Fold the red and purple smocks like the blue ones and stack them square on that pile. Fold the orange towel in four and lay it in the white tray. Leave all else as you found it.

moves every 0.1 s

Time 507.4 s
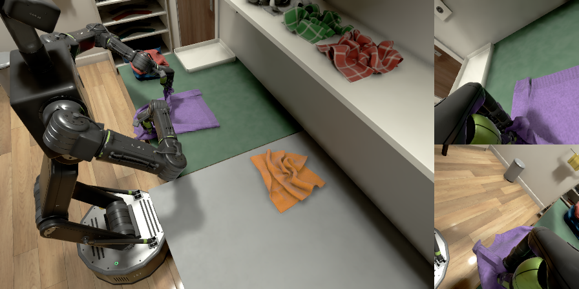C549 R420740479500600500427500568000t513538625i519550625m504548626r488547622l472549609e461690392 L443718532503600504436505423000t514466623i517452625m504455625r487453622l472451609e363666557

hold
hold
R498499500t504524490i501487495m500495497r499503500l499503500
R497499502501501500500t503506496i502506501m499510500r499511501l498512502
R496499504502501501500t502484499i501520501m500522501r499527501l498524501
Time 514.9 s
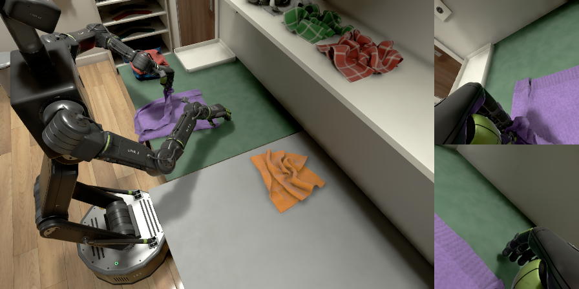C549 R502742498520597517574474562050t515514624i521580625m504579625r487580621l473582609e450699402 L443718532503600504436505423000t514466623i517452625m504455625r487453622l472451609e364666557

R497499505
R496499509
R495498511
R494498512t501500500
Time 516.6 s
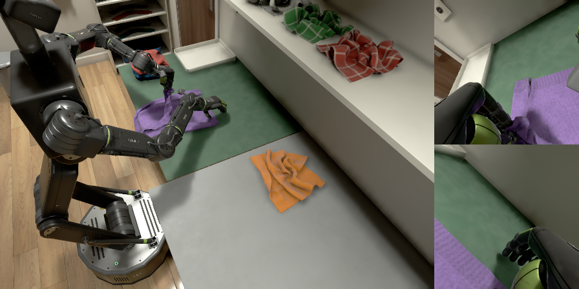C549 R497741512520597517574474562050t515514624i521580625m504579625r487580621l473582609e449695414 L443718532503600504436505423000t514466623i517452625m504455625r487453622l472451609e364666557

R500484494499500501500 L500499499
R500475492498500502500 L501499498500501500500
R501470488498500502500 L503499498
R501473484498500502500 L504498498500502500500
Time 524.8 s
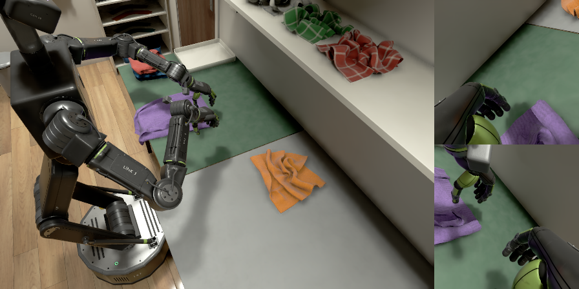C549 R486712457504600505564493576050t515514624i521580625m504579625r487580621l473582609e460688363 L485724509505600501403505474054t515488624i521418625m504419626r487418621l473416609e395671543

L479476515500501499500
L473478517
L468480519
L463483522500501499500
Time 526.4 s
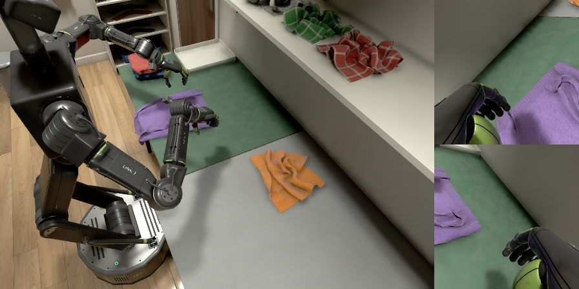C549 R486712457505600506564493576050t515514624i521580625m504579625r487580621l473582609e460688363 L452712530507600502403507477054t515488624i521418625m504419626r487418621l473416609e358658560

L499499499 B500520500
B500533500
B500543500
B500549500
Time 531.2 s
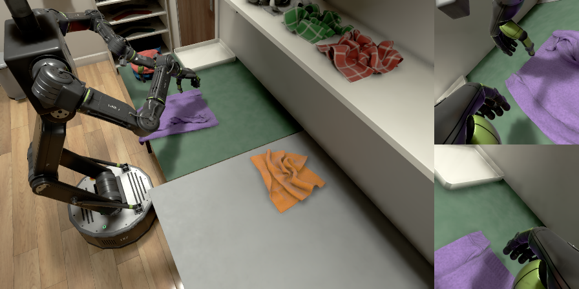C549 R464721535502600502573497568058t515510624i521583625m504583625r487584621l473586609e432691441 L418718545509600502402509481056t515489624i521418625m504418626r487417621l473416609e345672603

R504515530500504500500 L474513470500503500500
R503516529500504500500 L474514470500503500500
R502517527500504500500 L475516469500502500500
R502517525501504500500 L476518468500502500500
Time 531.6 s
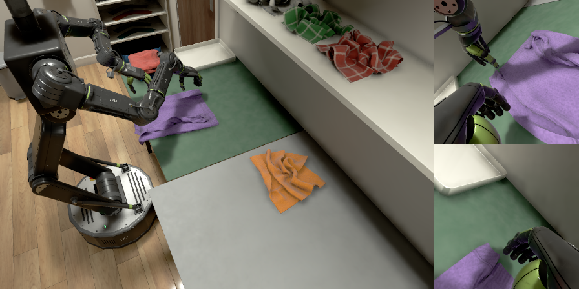C549 R465728548501600501577499564058t515510624i521583625m504583625r487584621l473586609e429690455 L407725532510600501402510484056t515489624i521418625m504418626r487417621l473416609e346681598

R502517521501504499500 L479517470500503499500e504520485
R500515517500503499500 L482515474501503499500
R499511512500502500500 L486512481
R499508507 L490508486500501500500
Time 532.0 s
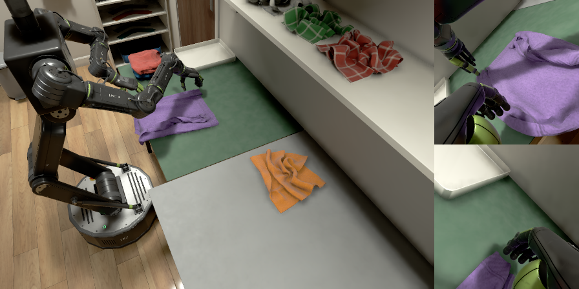C549 R466735555501600501580499560058t515510624i521583625m504583625r487584621l473586609e425689465 L400731522511599502401511487056t515489624i521418625m504418626r487417621l473416609e347689592

R500503503 L495504492
hold
L500499499
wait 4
L500499498
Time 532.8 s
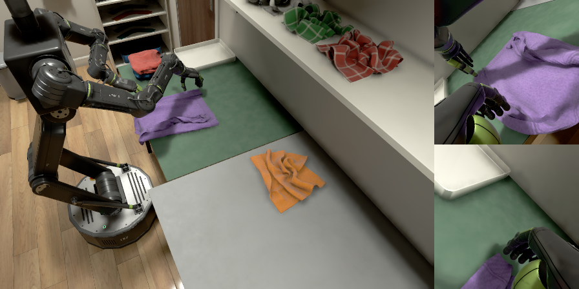C549 R466735556501600501580498560058t515510624i521583625m504583625r487584621l473586609e425689466 L399732521511599501401511488056t515489624i521418625m504418626r487417621l473416609e347691591

hold
hold
hold
R500499498 L499500497500503498500t500496500i500502500m500501500r500502500l500501500
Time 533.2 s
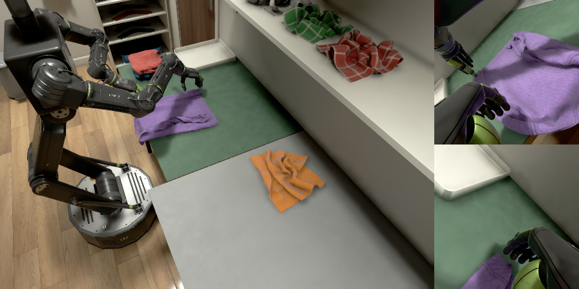C549 R466735556501600501580499560058t515510624i521583625m504583625r487584621l473586609e425689466 L399732521511599501401511488056t515489624i521418625m504418626r487417621l473416609e347691591

R500499498500501500500 L497500495500506496500t500490499i500505500m500503499
R499500498 L496502493501508495500t500495500i500503500m500502500l500501500
R498501499500501500500 L496504492501509494500t500502500i501500500
R499503498500502500500 L496506492500509493500i500499500
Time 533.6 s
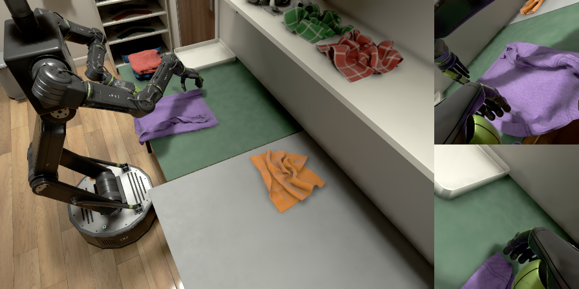C549 R466736555501600501581499559058t515510624i521583625m504583625r487584621l473586609e424690466 L398734518519598501402519501049t515485624i521420625m504420625r487419621l473417609e344691592

R499504498 L496507493499508493500i500499500e491497505
R499505498 L496508494499507493500
R500505499501501499500 L497509494499506494500
R500505499 L498511495499505495500
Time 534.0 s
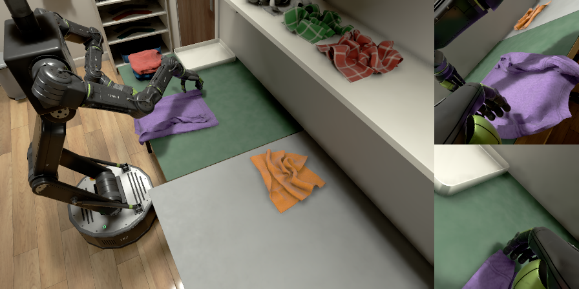C549 R466739555502600501582498558058t515510624i521583625m504583625r487584621l473586609e424691466 L397738516529596497405529510051t515487624i521420625m504420625r487419621l473417609e340690594

R499506498500500500500 L498511497500504495500
R499507498e502498500 L498512497500502495500
R499508498e503496499 L499512497499501496500
R500508497e502497499 L499512498499501497500
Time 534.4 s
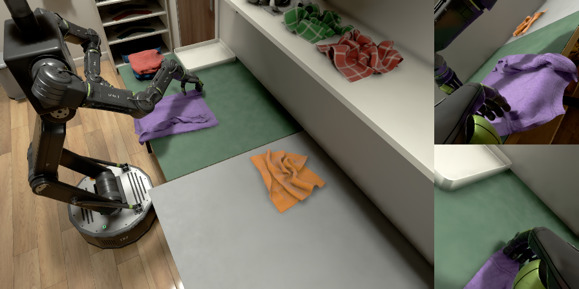C549 R466743555501600501582498558058t515510624i521583625m504583625r487584621l473586609e424690466 L397743515535594495407535513051t515487624i521420625m504420625r487419621l473417609e337692593

R499509497e501499500 L499512500500500498500
R499508498e500500501 L499511499500500498500
R500505498 L499507498
L499503499
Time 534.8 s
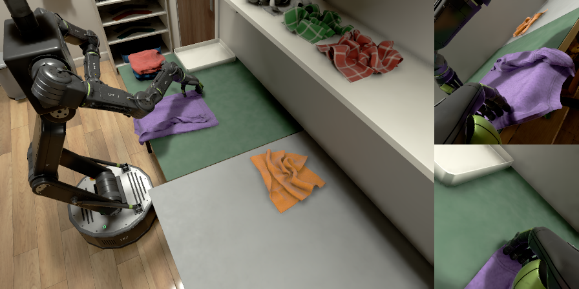C549 R466745555502600501582498558058t515510624i521583625m504583625r487584621l473586609e424690466 L397747515537593495408538513052t515487624i521420625m504420626r487419621l473417609e335693592

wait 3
Lm501500499
Rt500503500i500499500m500499500r500499500l500499500 Lt500499500i500501500m501502499r500501500
Rt500506500i500495500m500495500r500495500l500496500 L500499499t500495500i500505500m500505500r500505500l500504500
Rl500496500
Ri500495500m500495500r500495500l500496500 L501498499t500495500i500505500m500504500r500505500l500504500
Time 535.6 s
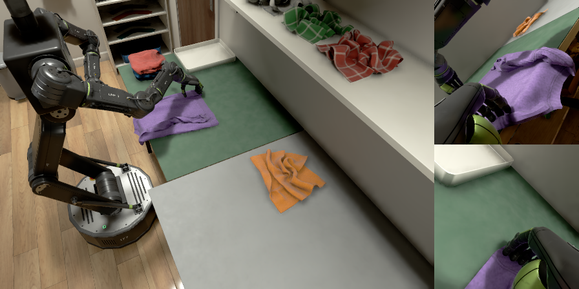C549 R466745555501600501582498558054t515511624i521580625m504580625r487580621l473582609e424690466 L397747515537593495408537513045t515483624i521423625m504422625r487422621l473420609e335693592

Rt500505500i500495500m500495500r500495500l500496500 Lt500496500i500505500m500505500r500505500l500504500
Rt500505500i500495500m500495500r500495500l500496500 L501498499t500496500i500505500m500505500r500505500l500504500
Rt500501500i500495500m500495500r500495500l500496500 L501498498t500497500i500505500m500505500r500505500l500504500
Ri500495500m500495500r500495500l500496500 L501498498t500496500i500505500m500506500r500505500l500504500
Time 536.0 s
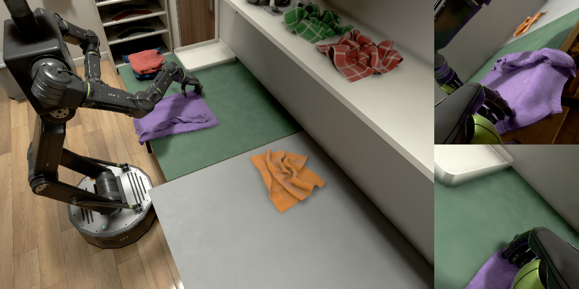C549 R466745555501600501582498558048t515512624i521575625m504574625r487574621l473577609e424690466 L398747515537593495408537513036t515479624i521429625m504426626r487428621l473425609e335693592

R499502498i500495500m500495500r500495500l500496500 Li500505500m500506500r500505500l500504500
Ri500495500m500495500r500495500l500496500 L500498499t500496500i500505500m500506499r500505500l500504500
Rt500501500i500494500m500495500r500495500l500496500 L500498499t500496500i500505500m500507499r500505500l500504500
R499502498i500494500m500495500r500495500l500495500 L501498499t500496500i500505500m500506499r500505500l500505500
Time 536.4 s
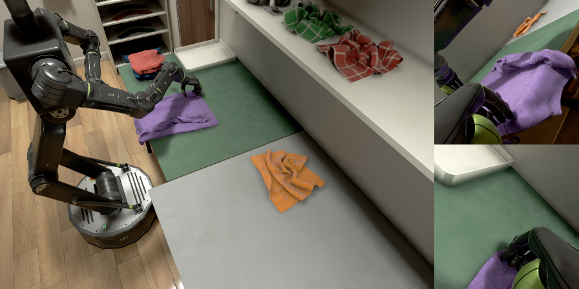C549 R466745555501600501582498558043t515512624i521570626m504569625r487568621l473572609e424690466 L398746515537593495408537513026t515475624i521435625m504432625r487434622l473430609e335693592

Ri500494500m500495500r500495500l500495500 Lt500496500i500505500m500505500r500505500l500505500
Ri500493499m500495500r500495500l500495500 L500498499t500496500i500505500m500505500r500505500l500505500
Ri500492499m500495500r500495500l500495500 L500498499t500496500i500505500m500506500r500505500l500506500
Ri500497499m500495500r500495500l500495500 Lt499496500i500506500m500506499r500505500l500506500
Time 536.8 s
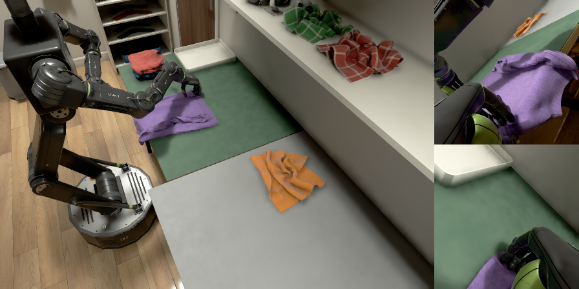C549 R466745555502600501582498558038t515511624i521566626m504563625r487561622l472566609e424690466 L399746515537593495408537513016t516470624i521441626m504437626r487440622l472436610e336693592

Rm500495500r500495500l500494500 L501498499t499496500i500506500m500507499r500506500l500506500
Rm500495500r500495500l500494500 Lt500495500i500506500m500507499r500506500l500506500
Rm500495500r500495500l500494500 L500498499t500495500i500506499m500506499r500506500l500506500
Rm500495500r500495500l500494500 L500498499t500495500i500506499m500507499r500506500l500506500
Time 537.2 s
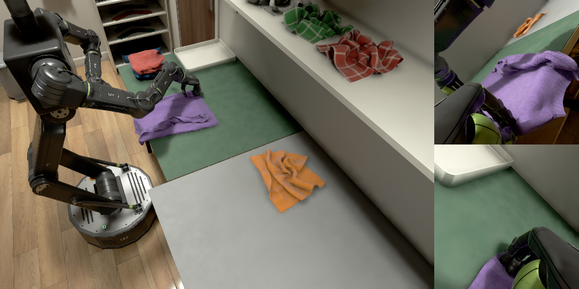C549 R466745555502600501582498558035t515511624i521565625m504557626r487555622l472559609e424690466 L399745515537593495408537513005t515465625i521448626m503442626r487447622l472444610e336693592

Rm500494500r500495500l500494500 L501498499t500495500i500506499m501507499r500506499l500506500
Rm500494500r500495500l500494500 Lt500494500m501507499l500505500
Rm500494499r500495500l500494500 Lt500492499m500508499
Rm500494499 Lt500496499i500502500m500508499
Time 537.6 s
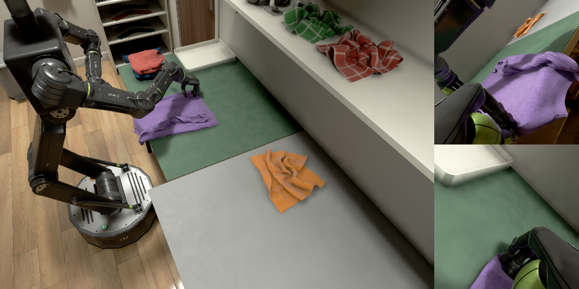C549 R466745555502600501582498558031t515511624i521565625m504551626r487549622l472551610e424690466 L399745515537593495408537513001t515464626i521451625m504446627r487452621l472451610e336693592

Rt500514499i500497499m500498499r500504500l501503500 Lt501489497i499505499m500504498
Rt501524497i499491498m501497498r500504500 Lt502479493i499510496m501507496
Rt502533493i499486496m501495497r500503500l500503500 Lt503470488i498515493m501509494
Rt503529493i499487496m501493497r500499500l500499500 Lt503468486i498516492m501510494
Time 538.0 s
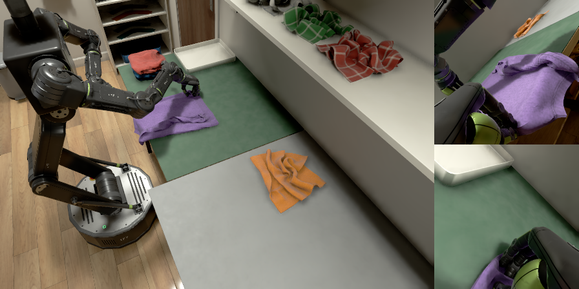C549 R465746554501600501582498558006t515531622i520557623m505546623r487551622l473553610e424690466 L399745515537593495408538513000t514462625i522451625m504447627r487453621l472451610e336693592

Rt502518494i500491497m500493498r500496500l500496500 Li497516493
Rt501513496i500494499r500496500 L499500499
Rt501514496i500493499
Rt501515495i500492498
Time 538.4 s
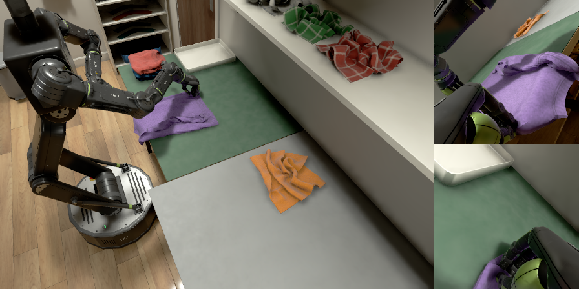C549 R466746555501600501582498558000t517537621i520552623m503544624r487547622l473550610e424690466 L399745515537593495408538513000t514460625i523451625m503447626r487453621l472451610e336693592

Rt501516494i500491497
Rt501517494i499490497
hold
Ri499490496
R500497498t501518493i500489496 L500498499500501502500
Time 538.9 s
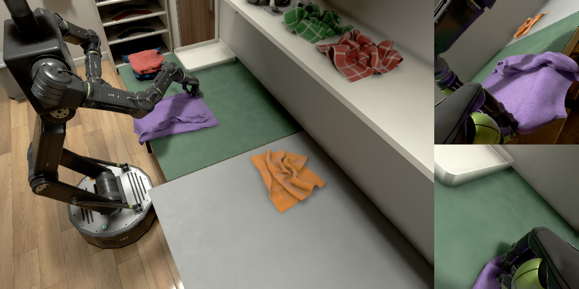C549 R465745555502600501582498558000t517537622i520551624m503544624r487547622l473550610e424690466 L399745515537593495408538513000t514460625i523451625m503447626r487453621l472451610e336693592

R500493497 L500496499501502504500
R499486497 L501492498501504506500
R498480497t501518493i498489495 L502489497501506507500
R497478496 L502488497502507507500e518484508
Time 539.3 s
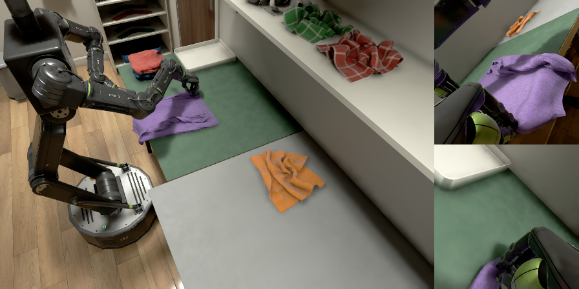C549 R465740554502600501582498558000t517538622i522551625m503544624r487547622l473550610e425690464 L400742515529596494406529520000t513460625i523451625m503448626r487453621l472451610e340689594

R497478495500501500500 L502489497502508506500e518483507
R497478494501501499500 L503490497501508506500m501508496
R496479493501501499500i498488495 L503491497501507505500
R495481492501502499500 L502492497501506504500
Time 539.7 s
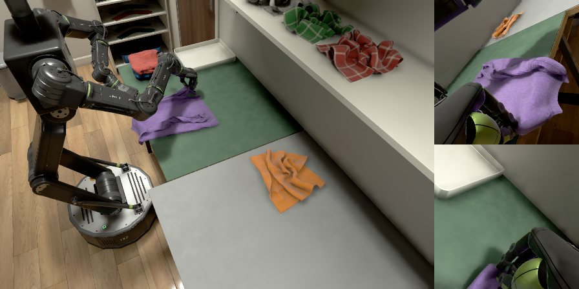C549 R464731552503600502582497557000t516538622i521551625m503544624r487547622l473550610e427689461 L401738514520598494407521531000t513459625i523451625m504448626r487453621l472451610e347682597

R495482493501502499500 L501493497501506503500
R495486494 L502494497501505502500
R497490495500501499500 L501496498500503501500
R498494497
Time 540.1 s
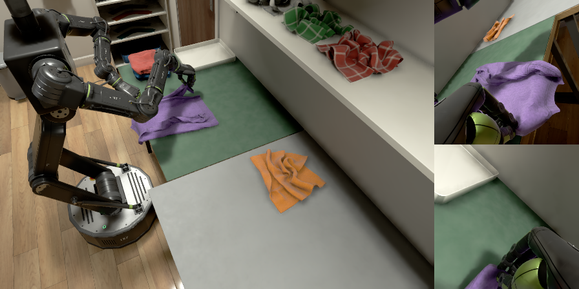C549 R462726549504600503584495555000t516538622i520551625m503544624r487547622l473550610e429689458 L401736513516598493409517538000t513459625i523451625m504448626r487453621l472451610e350679598

L500499499500501500500
hold
R500499499
hold
hold
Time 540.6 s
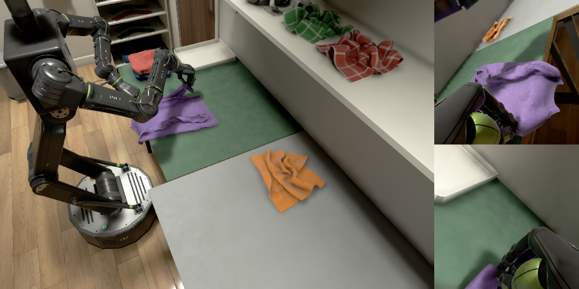C549 R462725549504600503584495554000t516538622i520551625m503544624r487547622l473550610e429689458 L401736513516599493409517539000t513459625i523451625m504448626r487453621l472451610e350678598

R498492495501501500500 L500498499501500500500
R496484491501502499500e506497493 L500498499501501501500
R495477486501503499500 L500497498501503502500
R495471482501504499500 L500496497501505502500
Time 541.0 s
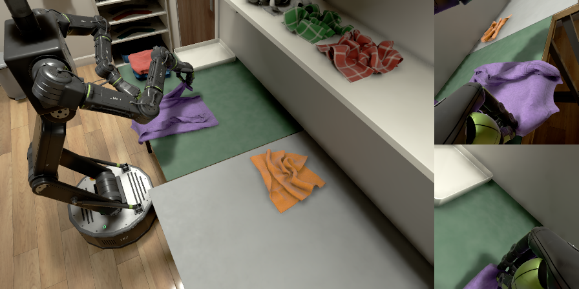C549 R461719546506600504585493552000t516538622i520551625m503544624r487547622l473550610e431688455 L401736513514599494410515541000t513459625i523451625m504448626r487453621l472451610e352677598

R495471480500505499500 L501496496501506502500
R495475479500506499500 L502497496501507502500t505472488
R496480478500505499500 L502497497501507502500
R497485477500505500500 L502497497501508503500
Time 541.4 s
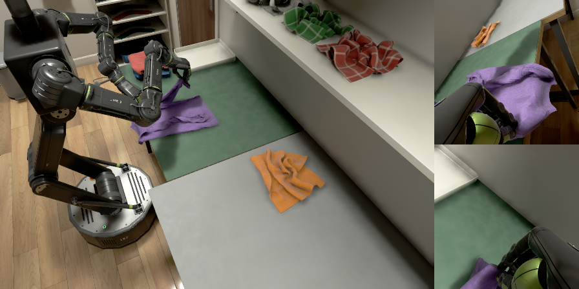C549 R459709537508600504589491545000t516538622i520552625m503544624r487547622l473550610e433687451 L402734512511599494414512550000t513459625i523451625m504448626r487453621l472451610e355673599

R498489476500506500500 L502497496501509503500
R499492475500506500500 L503497495502510502500e516482499
R500494474500506500500 L503497494502512502500e518480498
R501495472499507500500 L504498493501514502500e519478497
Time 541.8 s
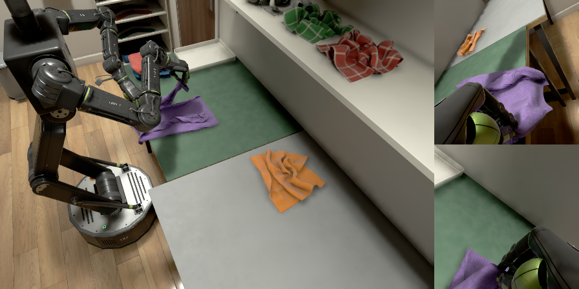C549 R459705527508600504592491537000t516538622i520552625m503544624r487547622l473550610e433688444 L403734510506600495423508563000t513459625i523451625m504448626r487453621l472451610e362666598

R502496471499507500500 L504498493501515502500
R502496471500507500500 L504497493502516501500
R502497470500507500500e502500480 L504498493502516501500
R503497470500507500500 L505498493501515501500
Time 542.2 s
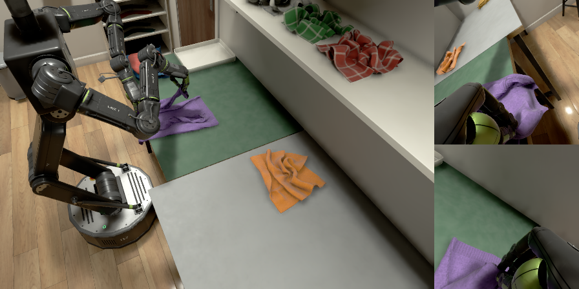C549 R460704514509600503596491526000t516538622i520552625m503544624r487547622l473550610e434689435 L405733507503600497441504580000t513459625i523451625m504448626r487453621l472451610e372655595

R504499472500506501500 L505498493501514501500
R504501473499506501500 L504499493501514501500
R504504473499506500500 L504502494501513501500
R504506472500506500500 L504503494501513500500
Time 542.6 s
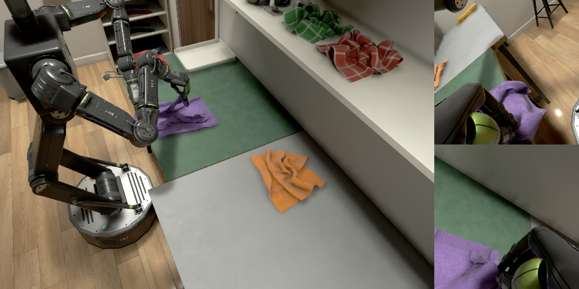C549 R462705502508600502598492517000t516538622i520552625m503544624r487547622l473550610e433690426 L407734504501600498459502591000t512458625i523451625m504448626r487453621l472451610e382643587

R504509472500506501500 L504504494501513500500
R505511473499506501500 L504505494501513500500
R505514473499506501500 L505507494501512500500
R505516473500506501500e492500475 L505508495501512500500
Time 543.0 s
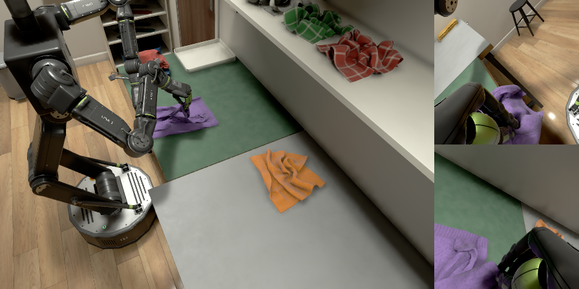C549 R465710489507600500599493508000t516538622i520552625m503544624r487547622l473550610e429691415 L409737501500600499478501598000t512458625i523451625m504447626r487453621l472451610e393631572

R505515477500505501500e493498478 L504507495501511500500e515488466
R504512481500504501500 L502505496500509500500e507501484
R502510486500504500500 L500506498500507500500e504506493
R501508490500503500500 L500504499500505500500e503506495
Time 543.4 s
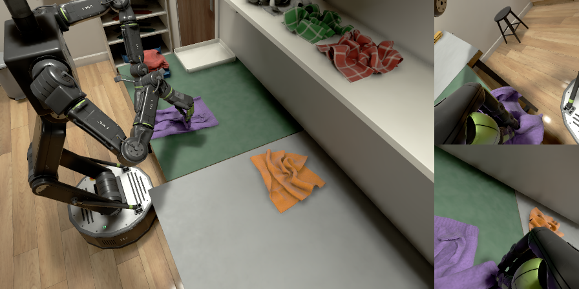C549 R467717480506600500600494501000t516538622i520552625m503545624r487547622l473550610e426691407 L411740499500600500492500600000t512458624i523451625m504447626r487453621l472451610e397629562

R501504494 L500501499500503500500
hold
hold
hold
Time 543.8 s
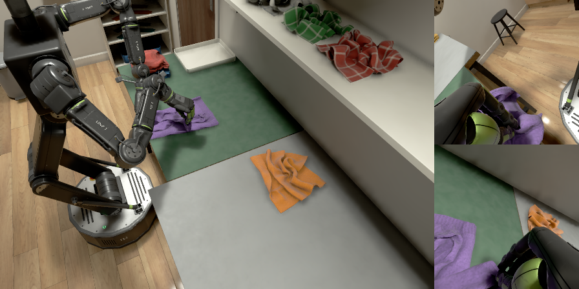C549 R468718478505600500600495500000t516538622i520552625m503545624r487547622l473550610e425691405 L411741499500600500495500600000t512458624i523452625m504447626r487453621l472451610e397630561

hold
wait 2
R498498502 L498500501
hold
hold
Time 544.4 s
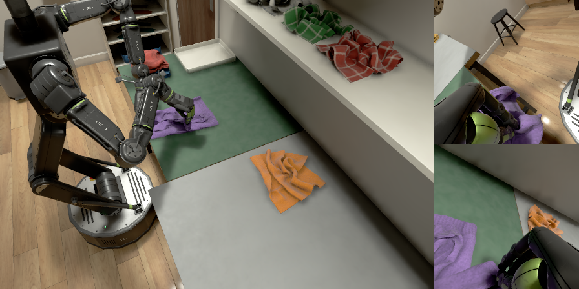C549 R467718479505600500600495500000t516538622i520552625m503545624r487547622l473550610e425691406 L411741499500600500494500600000t512458624i523452625m504447626r487453621l472451610e397630561

R499499501
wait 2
L499499499t506475489i497514494m501508496r500499501l500499500
L500499497499499500500t504490495i498500499m500498498r499490502l498494501
L501498495498497500500t504514500i500481502m500487500r499476502l498477501
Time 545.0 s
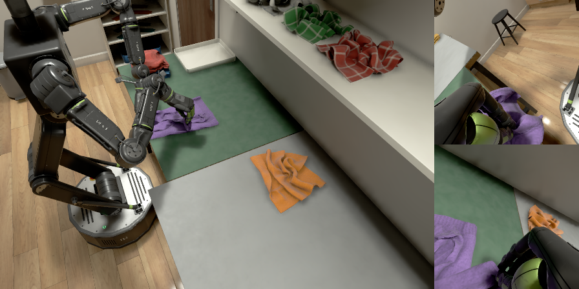C549 R467718479505600501600495500000t516538622i520552625m503545624r487547622l473550610e425691406 L411741498500600499493501600000t510460624i519450625m503445626r486447623l471447610e397630561

L502498493498496499500t506526500i502471500m500475500r498468501l501470500
L501499492498496499500t505529500i501471498m501479500r501479499
L501499492498496500500t501517500i500484498m501486499r502490498
L502499493498496500500l501496499
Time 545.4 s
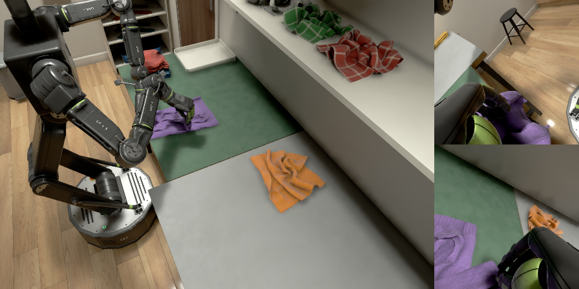C549 R467718479505600500600495500000t516538622i520552625m503545624r487547622l473550610e425691406 L413740494500600496487504599050t516486624i521420625m504421625r487421622l472420610e397633563

L502499493498496499500m500498500
L501499493498496499500
L500500494499497500500t499499500
L500499496499498500500i500501500
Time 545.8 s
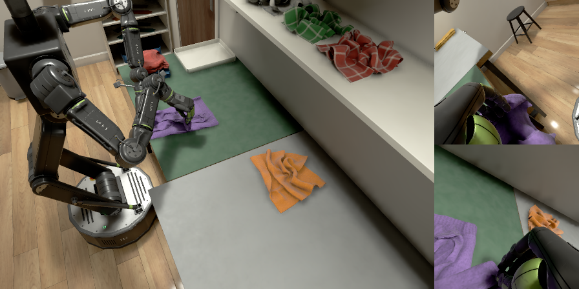C549 R467718479505600500600495500000t516538622i520552625m503545624r487547622l473550610e425691406 L414741491501600494482506598051t515486624i521420625m504420625r488421622l473418609e397636564

L500499497
L499499499499499499500
hold
L499499501500500500500
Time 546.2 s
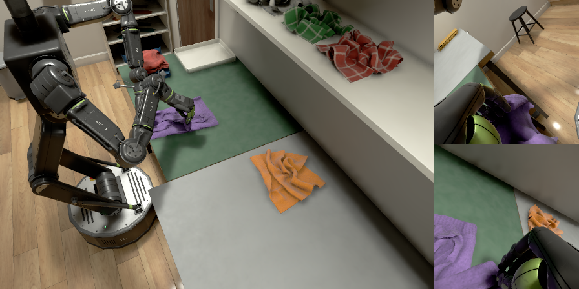C549 R467718479505600500600495500000t516538622i520552625m503545624r487547622l473550610e425691406 L414740491502600493481507598050t515486624i521421625m504420625r488421622l473418609e396638565

L499499500
hold
hold
L498493501500497500500
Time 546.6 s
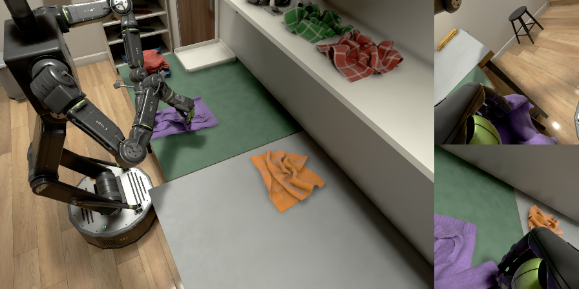C549 R468718479505600501600495500000t516538622i520552625m503545624r487547622l473550610e425691406 L414740490501600494481507598050t515486624i521421625m504420625r488421622l473418609e397637565

L498485502499493500500
L499477504498490499500
L499474506498488499500
L499477508498486499500
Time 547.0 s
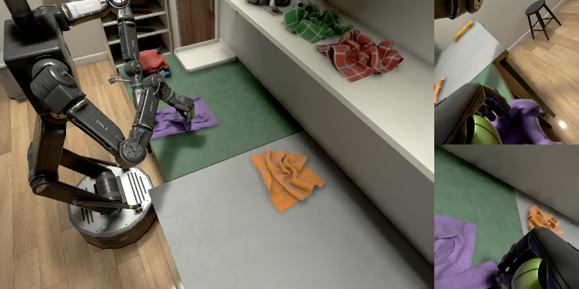C549 R467718479505600500600495500000t516538622i520552625m503545624r487547622l473550610e425691406 L414730492504600491465509593050t515486624i521421625m504420625r488421622l473418609e392635573

L499484510498486499500
L499490514498486499500
L500494518498486499500
L501495523498486499500
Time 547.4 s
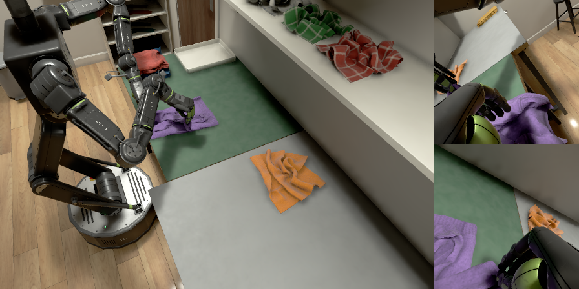C549 R467718479505600501600495500000t516538622i520552625m503545624r487547622l473550610e425691406 L415726499507599489446513583050t515486624i521421625m504420625r488421622l473418609e384640585

L502496527498487499500e477508523
L503496531499486499500
L505496533499486498500
L507497534498486498500
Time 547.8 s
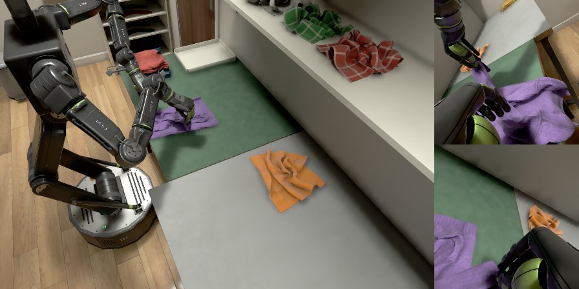C549 R467718479505600500600495500000t516538622i520552625m503545624r487547622l473550610e425691406 L417725513512599489429516569050t515486624i521421625m504420625r488421622l473418609e372644596

L509498534499486498500
L511498532499486498500
L513498530499487498500
L516498526499487498500
